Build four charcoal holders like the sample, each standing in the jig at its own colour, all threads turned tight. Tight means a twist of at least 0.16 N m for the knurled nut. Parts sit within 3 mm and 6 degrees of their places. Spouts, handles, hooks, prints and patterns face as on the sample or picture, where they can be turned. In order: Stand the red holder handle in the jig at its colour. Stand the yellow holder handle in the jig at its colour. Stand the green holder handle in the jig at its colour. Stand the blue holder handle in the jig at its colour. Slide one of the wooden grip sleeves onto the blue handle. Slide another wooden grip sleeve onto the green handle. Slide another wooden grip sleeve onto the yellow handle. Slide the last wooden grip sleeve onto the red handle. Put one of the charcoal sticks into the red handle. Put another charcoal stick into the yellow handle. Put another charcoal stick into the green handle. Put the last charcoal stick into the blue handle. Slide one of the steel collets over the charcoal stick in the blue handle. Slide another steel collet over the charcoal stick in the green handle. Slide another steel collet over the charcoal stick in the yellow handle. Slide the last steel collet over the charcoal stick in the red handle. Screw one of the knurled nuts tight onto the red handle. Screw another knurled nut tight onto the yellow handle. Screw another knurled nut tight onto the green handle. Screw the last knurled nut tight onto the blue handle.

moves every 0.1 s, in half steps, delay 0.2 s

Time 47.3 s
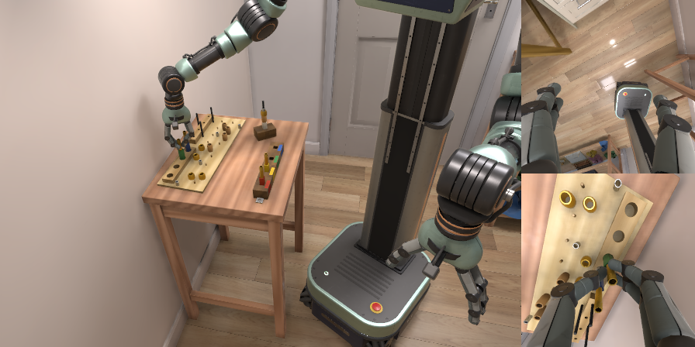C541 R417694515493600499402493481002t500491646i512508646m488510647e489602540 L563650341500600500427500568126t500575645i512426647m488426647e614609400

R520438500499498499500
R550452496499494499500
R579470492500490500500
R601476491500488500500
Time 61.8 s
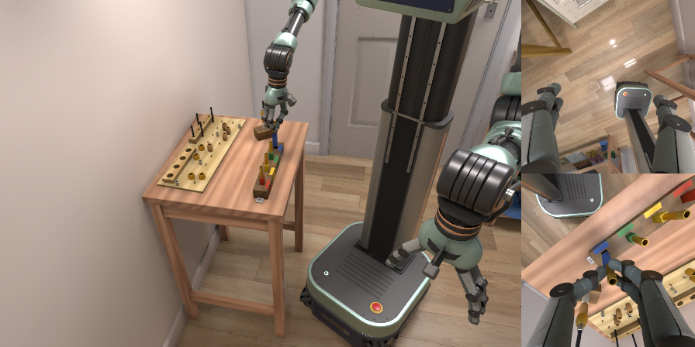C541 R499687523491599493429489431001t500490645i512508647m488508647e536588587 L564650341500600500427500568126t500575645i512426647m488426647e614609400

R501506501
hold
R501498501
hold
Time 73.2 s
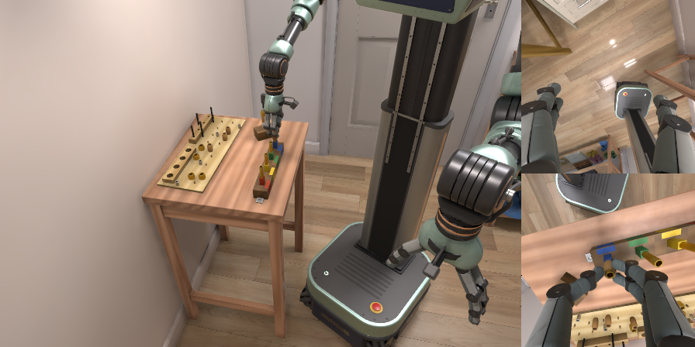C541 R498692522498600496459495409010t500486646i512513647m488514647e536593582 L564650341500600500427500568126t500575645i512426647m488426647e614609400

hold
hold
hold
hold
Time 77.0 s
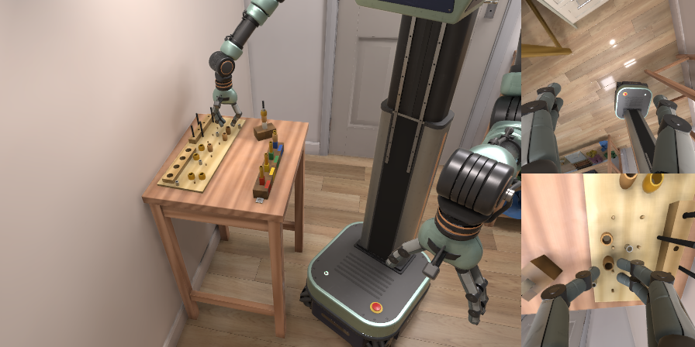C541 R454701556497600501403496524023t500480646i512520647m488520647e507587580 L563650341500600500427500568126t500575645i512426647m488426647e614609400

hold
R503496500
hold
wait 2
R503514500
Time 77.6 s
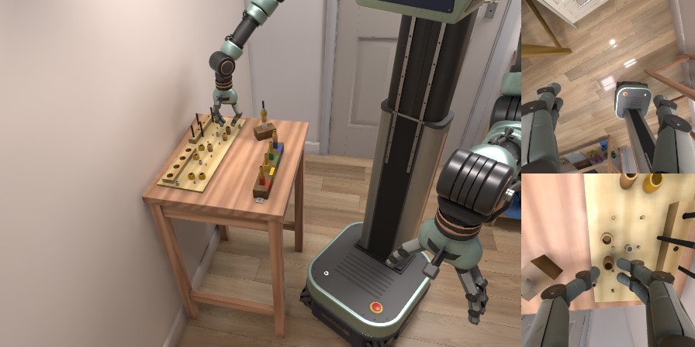C541 R454701556496600501403496524023t500480646i512520647m488520647e507587580 L563650341500600500427500568126t500575645i512426647m488426647e614609400

R503528500499502501500
R503530500
R501524501500500500500
R503512500
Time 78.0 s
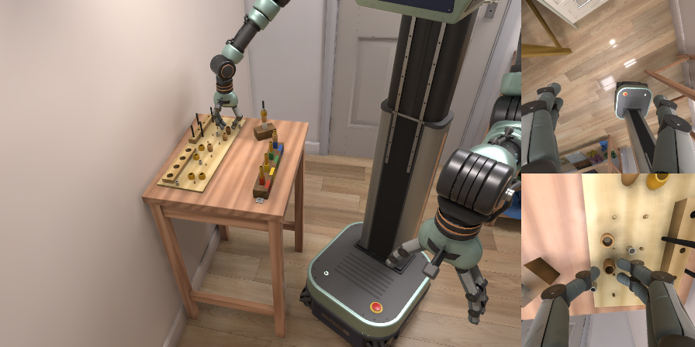C541 R454705556496600501403496525023t500480646i512520647m488520647e509590578 L563650341500600500427500568126t500575645i512426647m488426647e614609400

hold
hold
R501498501
R501498501t500505500i500495500m500495500
Rt500506500i500494500m500494500
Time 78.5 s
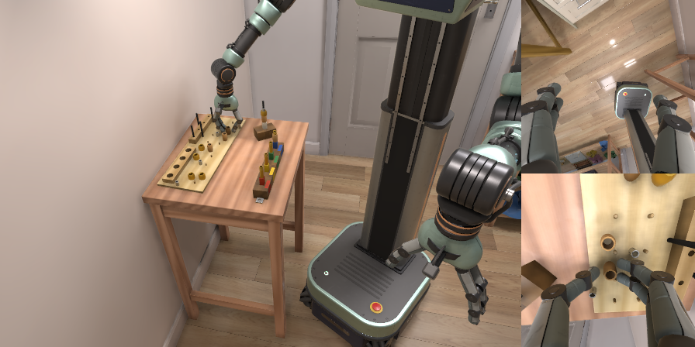C541 R454708556496600501403496525023t500480646i512520647m488520647e509594575 L563650341500600500427500568126t500575645i512426647m488426647e614609400

Rt500506500i500494500m500494500
Rt500506499i500494499m500494499
Rt500501499i500493499m500494499
Rt500504499i500497499m500498499
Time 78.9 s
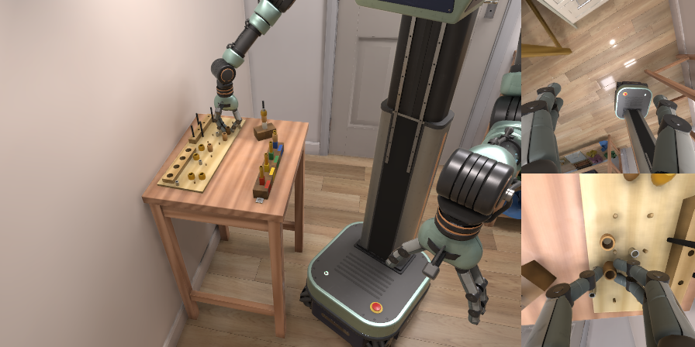C541 R454708556496600501403496525013t500485646i512515647m488515647e509594575 L563650341500600500427500568126t500575645i512426647m488426647e614609400

R501496501t500506498i500496499m500497499
R501486501t500507497i500498498m500498499
R504474499i500497498
R514464486500496500500t500505498i500496498
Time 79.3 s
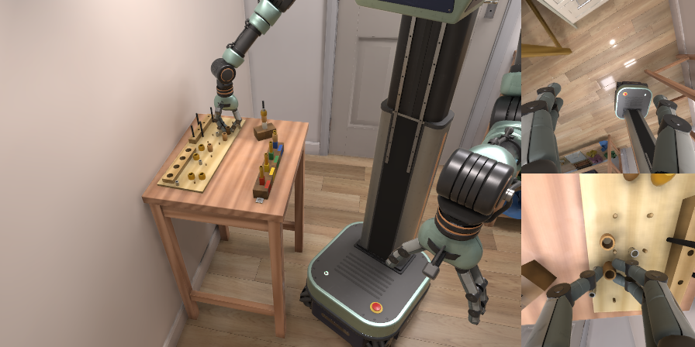C541 R454707556496600501403496525011t500486646i512514647m488513647e509594575 L563650341500600500427500568126t500575645i512426647m488426647e614609400

R529458469500492500500
R543454452500488500500
R554452438500484500500
R560452430499482499500
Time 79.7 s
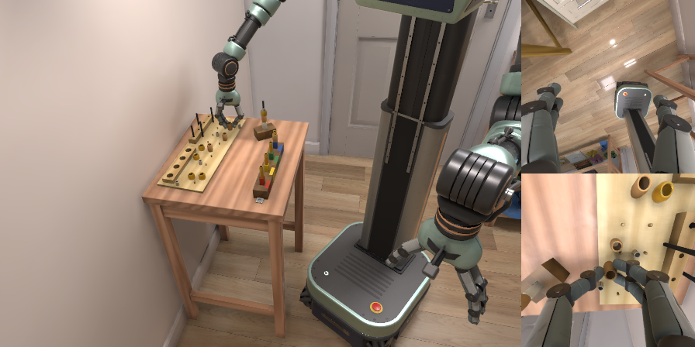C541 R457700551496600501402496521011t500486645i512514647m488514647e509587580 L563650341500600500427500568126t500575645i512426647m488426647e614609400

R562454428499482499500
R561458431500482500500
R562460428500482500500
R562462428500482500500
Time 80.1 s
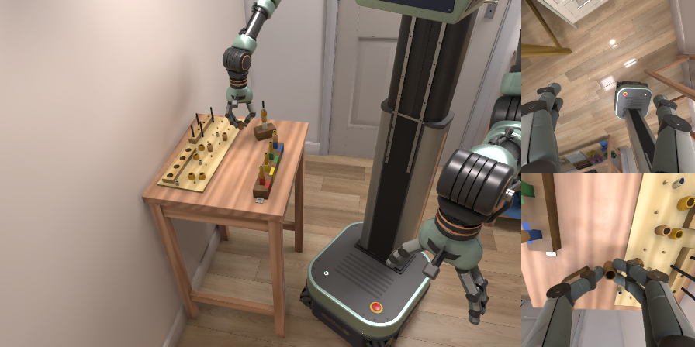C541 R470690536496600500400496507011t500486645i512514647m488514647e510581585 L563650341500600500427500568126t500575645i512426647m488426647e614609400

R562462428499482499500
R563464427499482499500
R560468430500482500500
R556476437500484500500
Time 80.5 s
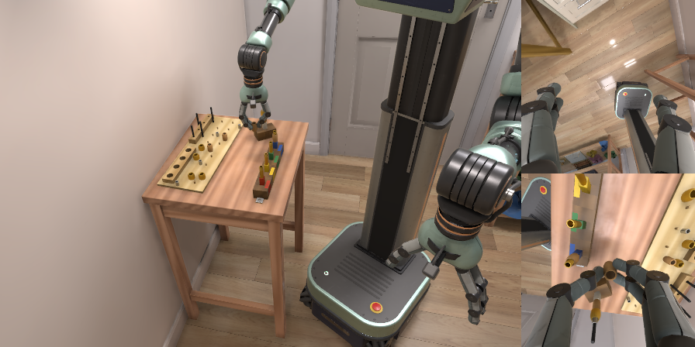C541 R483682520496600500400496494011t500486645i512514647m488514647e517587584 L563650341500600500427500568126t500575645i512426647m488426647e614609400

R546484450500488500500
R531494466500492500500
R517504480500494500500
R507504493
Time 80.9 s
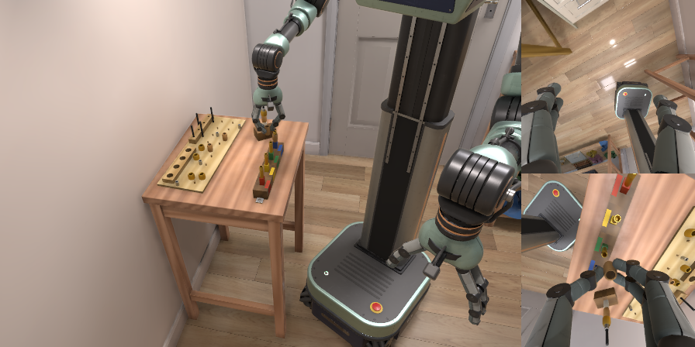C541 R494677508496600499401496483011t500486645i512514647m488514647e534600576 L564650341500600500427500568126t500575645i512426647m488426647e614609400

R503502500
hold
hold
hold
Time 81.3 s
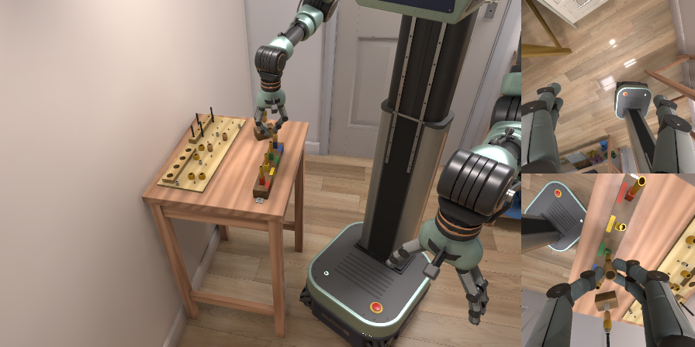C541 R495678506496600499402496481011t500486645i512514647m488514647e539603572 L563650341500600500427500568126t500575645i512426647m488426647e614609400

R501498501
R500498503
R500500503m500496499
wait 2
R501498501
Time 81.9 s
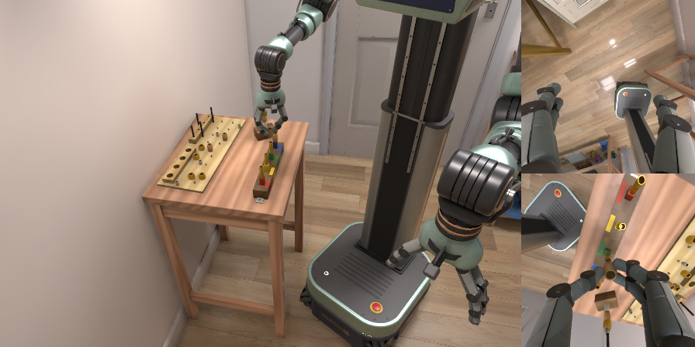C541 R495678506496600499402496481011t500486645i512514647m488514647e539603572 L564650341500600500427500568126t500575645i512426647m488426647e614609400

hold
R501506501
R503518503501500504500
R503526503
R504524501
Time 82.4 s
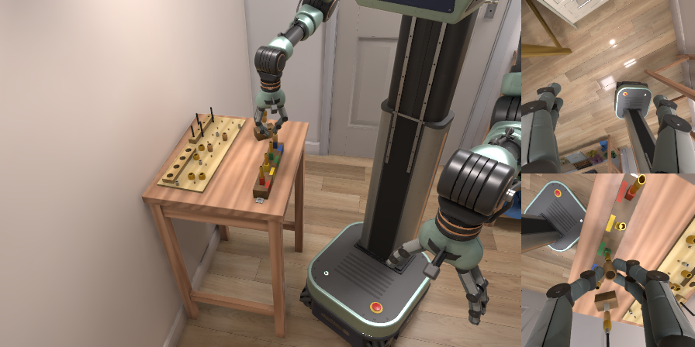C541 R495679506496600499402496481011t500486645i512514647m488513647e539603572 L564650341500600500427500568126t500575645i512426647m488426647e614609400

R503524500
R501528501
R500532503
R501536501
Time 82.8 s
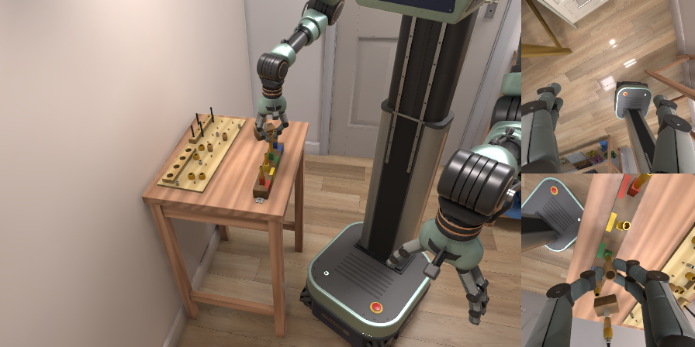C541 R495685506494600500402494481011t500486645i512514647m488513647e543605569 L564650341500600500427500568126t500575645i512426647m488426647e614609400

R501534501
R501524501
R500514500
hold
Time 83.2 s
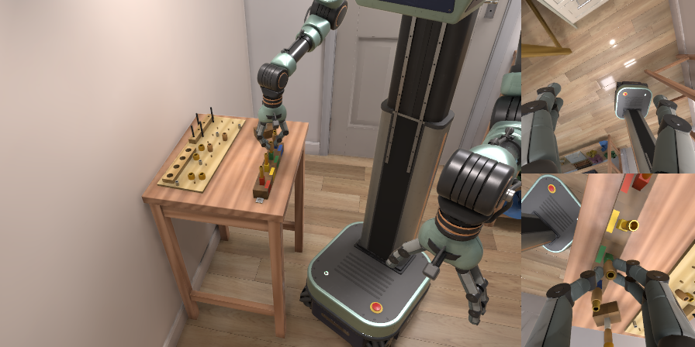C541 R495692506494600500402495481011t500486645i512514647m488513647e545607565 L563650341500600500427500568126t500575645i512426647m488426647e614609400

R501500501
hold
hold
R501498501t500502499i500498499m500498499
R501496501t500500499i500499500m500499500
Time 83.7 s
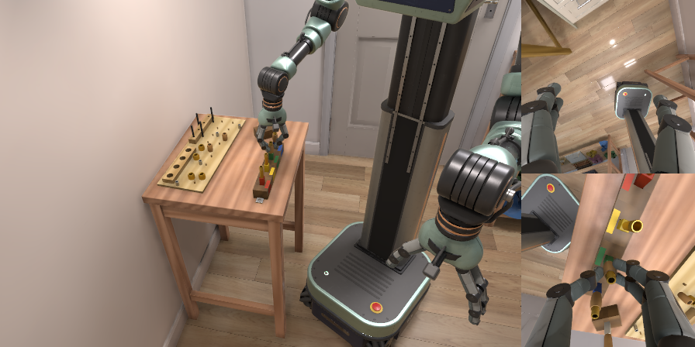C541 R495694506494600500402494481011t500486645i512514647m488513647e545608564 L564650341500600500427500568126t500575645i512426647m488426647e614609400

R501494501t500499500i500502500m500502500
R501492501t500498500i500503500m500503500
R501484501t500496500i500504500m500504500
R501474501t500495500i500505500m500506500
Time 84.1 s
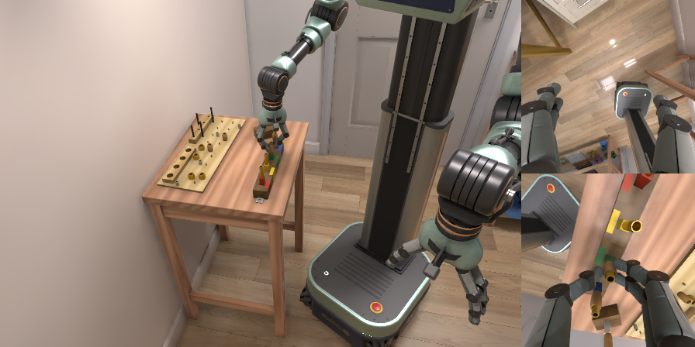C541 R495694506494600500402494481013t500485645i512515647m488514647e545608564 L564650341500600500427500568126t500575645i512426647m488426647e614609400

R499462504i500503500m500504500
R491456508500496500500
R473470527500488500500
R454492545500482500500
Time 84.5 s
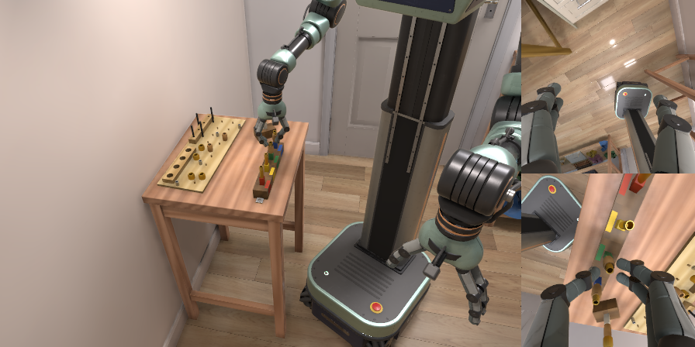C541 R495687507494600500402494481023t500480645i512520647m488520647e544606567 L564650341500600500427500568126t500575645i512426647m488426647e614609400

R437508559500476497500
R429514564500472497500
R426518567500470500500
R430520566500472500500
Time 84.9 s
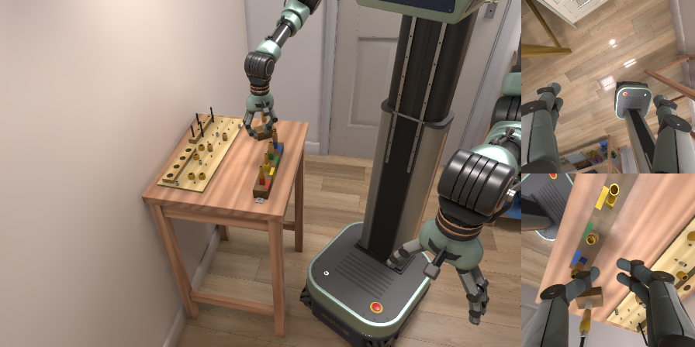C541 R484686517495600499406495466023t500479645i512520647m488520647e529598577 L564650341500600500427500568126t500575645i512426647m488426647e614609400

R429522567500472500500
R431524564499472499500
R431526564500472500500
R433528563500472500500
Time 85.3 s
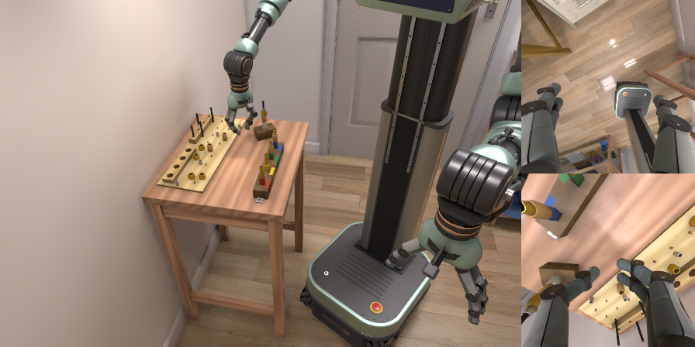C541 R468691531496600498415496447023t500479645i512520647m488520647e513588582 L563650341500600500427500568126t500575645i512426647m488426647e614609400

R443530553500476500500
R456528541500480500500
R474522525500486500500
R489516514
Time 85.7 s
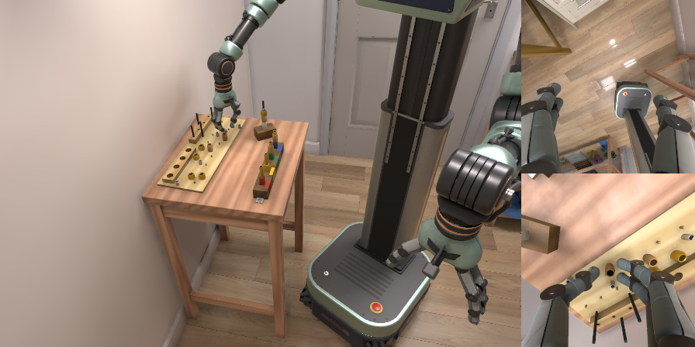C541 R454698543498600497427497432023t500479645i512520647m488520647e507588579 L563650341500600500427500568126t500575645i512426647m488426647e614609400

R497508506500498503500
hold
hold
hold
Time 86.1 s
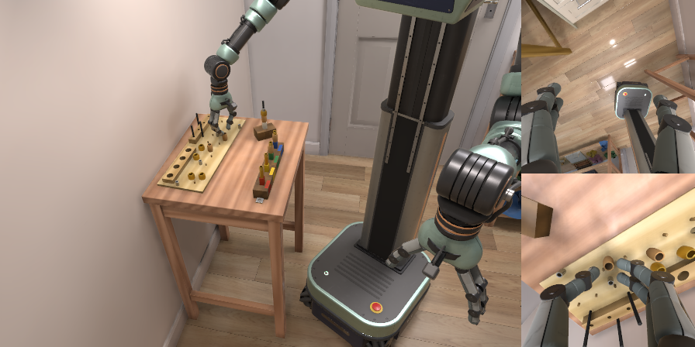C541 R451701546497600497430496428023t500479645i512520647m488520647e507591576 L563650341500600500427500568126t500575645i512426647m488426647e614609400

hold
hold
R504498499
hold
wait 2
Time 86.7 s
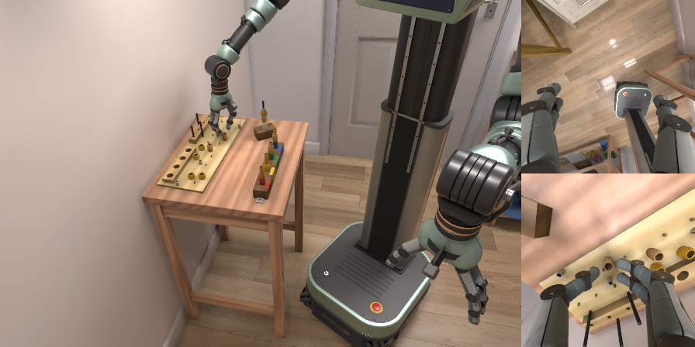C541 R451701546497600497430496428023t500479645i512520647m488520647e507591576 L563650341500600500427500568126t500575645i512426647m488426647e614609400

R503512500
R503528500
R501530499
R501522499
R503512500
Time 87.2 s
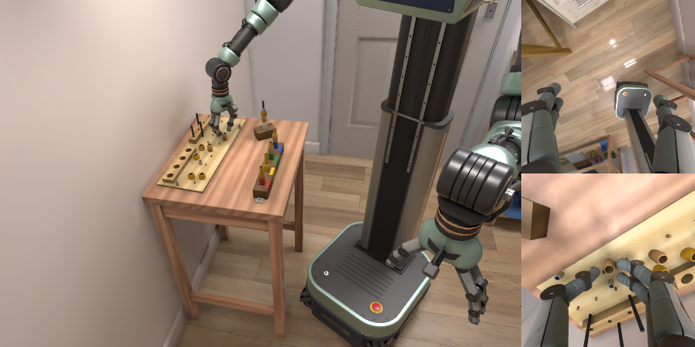C541 R451704546497600497430496428023t500479645i512520647m488520647e508594574 L563650341500600500427500568126t500575645i512426647m488426647e614609400

hold
hold
hold
Rt500505500i500494500m500494500
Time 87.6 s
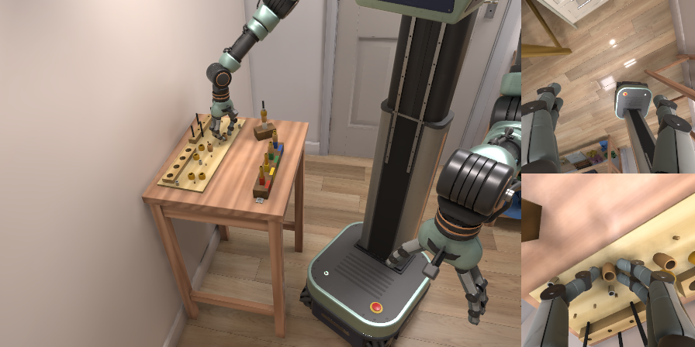C541 R451708546497600497430496428023t500479645i512520647m488520647e508597571 L563650341500600500427500568126t500575645i512426647m488426647e614609400

hold
Rt500505500i500494500m500494500
Rt500505500i500494500m500493500
Rt500501500i500494500m500498499
Ri500494500
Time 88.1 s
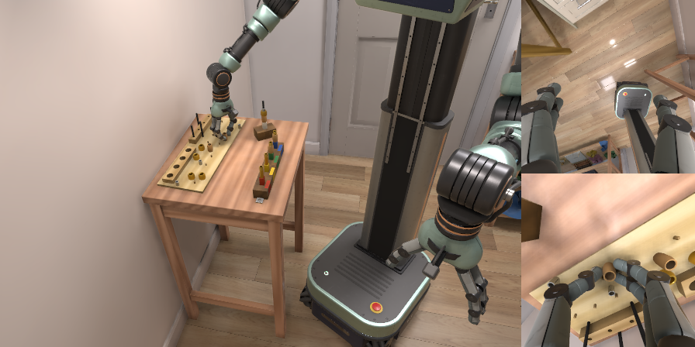C541 R451708546497600497430496428014t500484646i512515647m488515647e508597571 L563650341500600500427500568126t500575645i512426647m488426647e614609400

Rt500504499i500498499m500495498
Rt500507498m500494499
R503492500t500506498m500495499
R503480500i500498499
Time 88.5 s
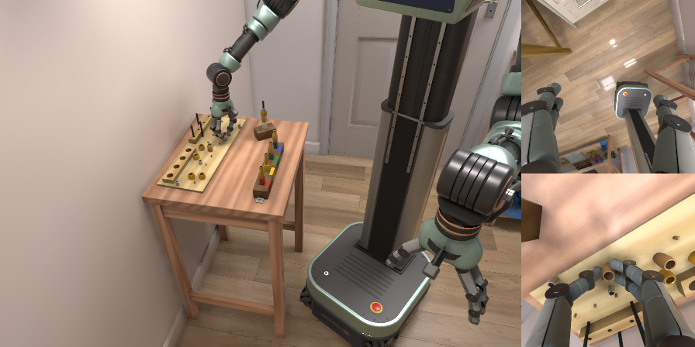C541 R451708546497600497430496428011t500484646i512510647m488514647e508597571 L563650341500600500427500568126t500575645i512426647m488426647e614609400

R509468492500498500500
R520458475500494500500
R536454454500492500500
R547452437500490500500
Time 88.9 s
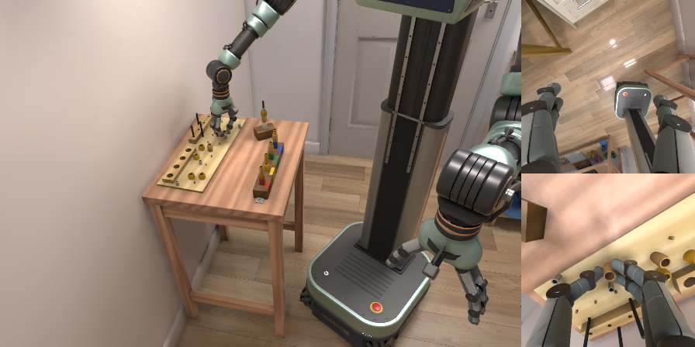C541 R452704545497600497431496428011t500485646i512512647m488514648e508594574 L563650341500600500427500568126t500575645i512426647m488426647e614609400

R556452426500486500500
R556456426500486500500m500494498
R559456423499486499500
R559458423499486499500i500497498
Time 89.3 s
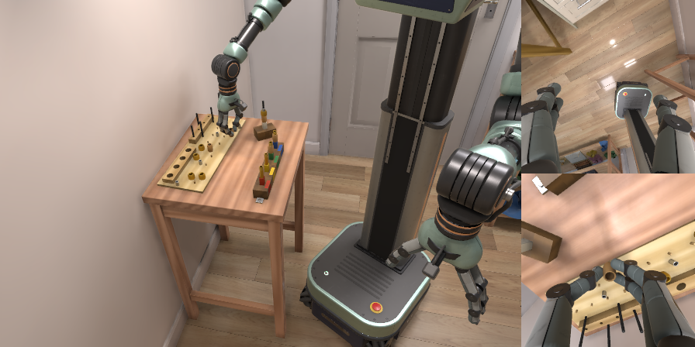C541 R461694532497600497437496423011t500485646i512512647m488514648e510590579 L563650341500600500427500568126t500575645i512426647m488426647e614609400

R559462423500486500500t500505498
R557462421500486500500i500497499
R559464420500486500500
R559468423500486500500
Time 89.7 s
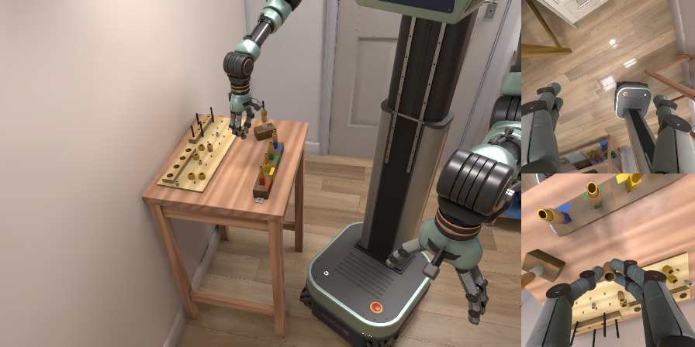C541 R473686515498600497445496416010t500485646i512511646m488514648e517595577 L563650341500600500427500568126t500575645i512426647m488426647e614609400

R554472427499486499500
R549478433499488499500
R537490452500490500500
R523500472500494500500
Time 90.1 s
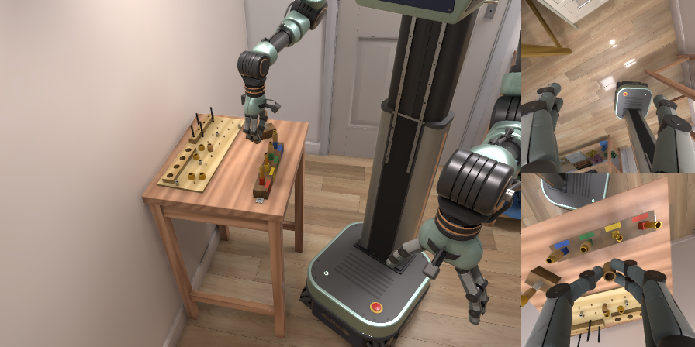C541 R485679498498600496454496411010t500485646i512511647m488514648e531608565 L563650341500600500427500568126t500575645i512426647m488426647e614609400

R513504487
hold
hold
R499500501
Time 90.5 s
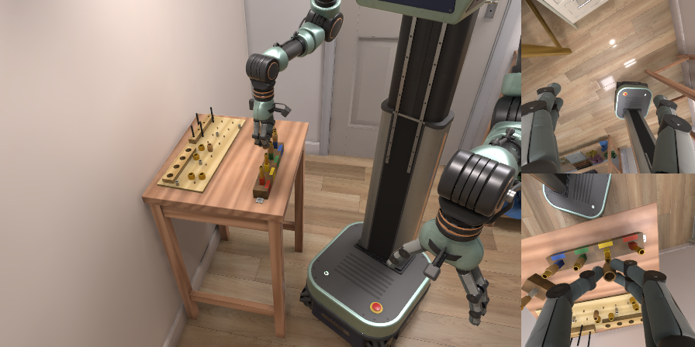C541 R491678490498600496459496409010t500485646i512511647m488514648e541613556 L564650341500600500427500568126t500575645i512426647m488426647e614609400

hold
R503506500501500501500
R504520501503500506500
R503526500503500509500
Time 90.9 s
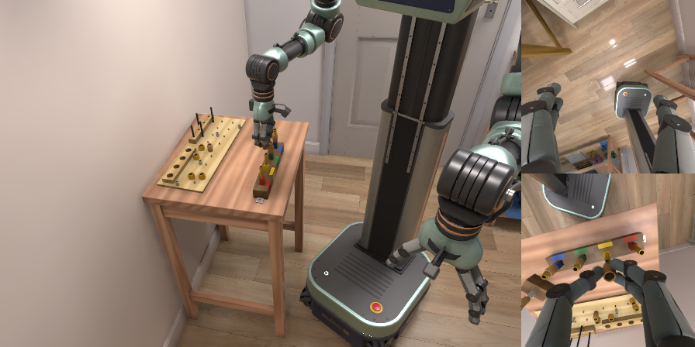C541 R491678490498600496459496409010t500485646i512511647m488514648e541613555 L563650341500600500427500568126t500575645i512426647m488426647e614609400

R503526503
R501524501
R501528501
R501532501
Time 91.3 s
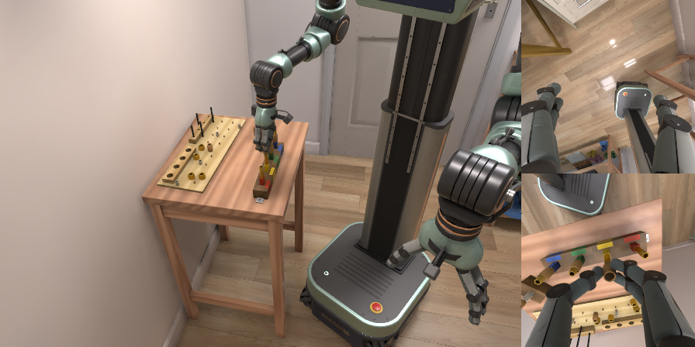C541 R491683490495600498459496409010t500485646i512511647m488514648e545614552 L564650341500600500427500568126t500575645i512426647m488426647e614609400

R500536503
R501534501
R501524501
R501514501
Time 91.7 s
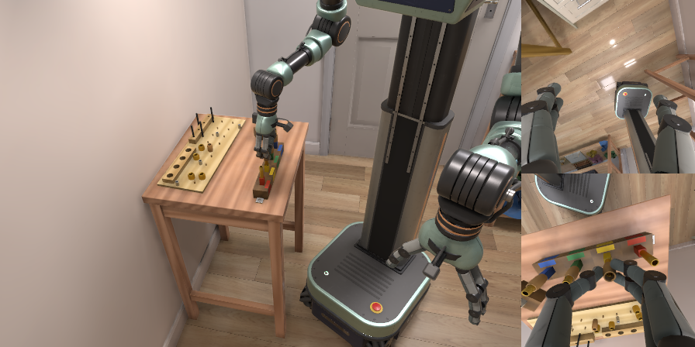C541 R491691490495600498459496409010t500485646i512511647m488514648e546615550 L564650341500600500427500568126t500575645i512426647m488426647e614609400

R501506501
hold
hold
R501498501t500503499i500499500m500497499
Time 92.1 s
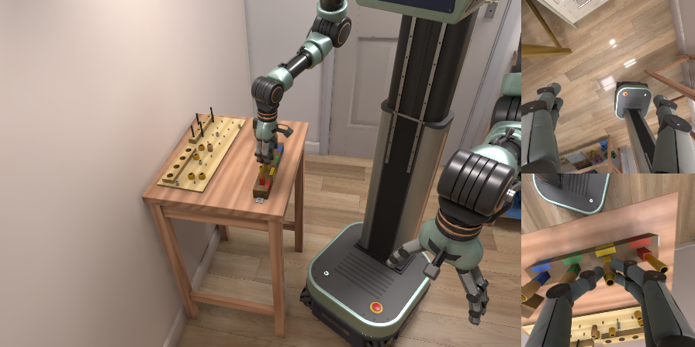C541 R491694490495600498459496409010t500485646i512511647m488514648e546615549 L564650341500600500427500568126t500575645i512426647m488426647e614609400

R501496501t500501500i500499500m500499500
R500494503t500498500i500501500m500502500
R500492503t500497500i500503500m500503500
R501484501t500496500i500504500m500504500
R501472501t500495500i500507500m500506500
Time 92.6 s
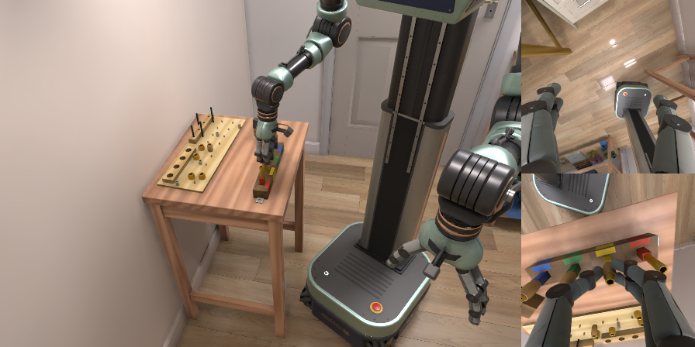C541 R491694490494600498459496409012t500484646i512512647m488515648e546615549 L564650341500600500427500568126t500575645i512426647m488426647e614609400

R496458504t500497500m500504499
R487454513500498500500m500502499
R463466531499496499500m500500499
R436484549500494497500
